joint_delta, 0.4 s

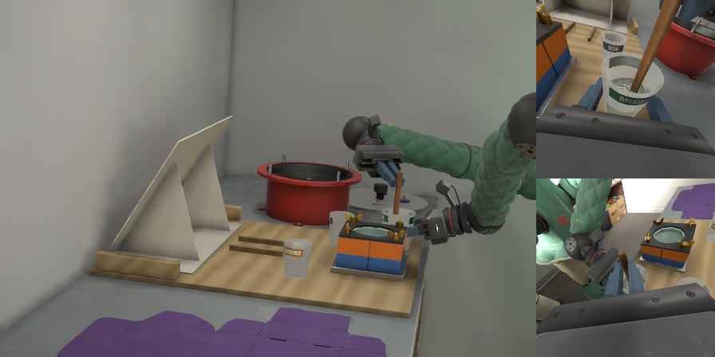R joints 50 83 -37 104 -25 88 -75, 601 -478 163, -18 91 -37, 98 19 1, 11. L joints 117 -15 -112 106 31 -72 -60, 600 -449 51, 82 -47 -32, -50 -87 0, 67. Torso joints 459. Base. Camera 1300 1447 576, -20 -96 -21, -98 19 7

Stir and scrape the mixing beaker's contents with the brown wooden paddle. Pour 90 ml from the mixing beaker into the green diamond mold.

R495507500516503488500489 L500500500500499500500497 B500500500
